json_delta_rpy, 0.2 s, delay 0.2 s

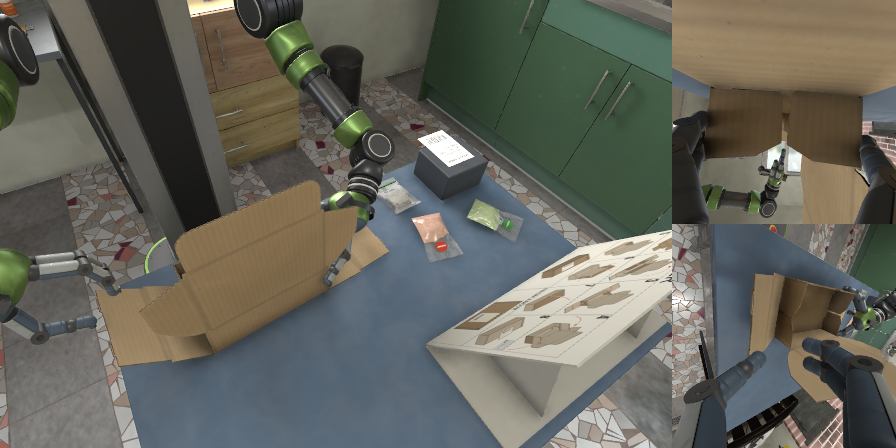R 475 -215 164, 10 62 -78, -31 76 57, 40, tips 0 -29 146, 12 28 146, -12 28 147. L 461 108 48, 2 -90 -44, 100 1 2, 126, tips 0 85 138, 12 -82 141, -12 -82 141. Base. Camera 852 -83 640, -53 36 -77, 53 85 3

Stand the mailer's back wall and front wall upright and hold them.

{"right": {"position": {"x": 0.6, "y": -10.1, "z": -33.2}, "rotation": {"roll": 1.3, "pitch": 0.5, "yaw": -0.4}, "thumb": {"thumb_x": 0.0, "thumb_y": 1.6, "thumb_z": 0.0}, "index": {"index_x": 0.0, "index_y": -1.4, "index_z": -0.3}, "middle": {"middle_x": 0.0, "middle_y": -1.2, "middle_z": 0.0}}}
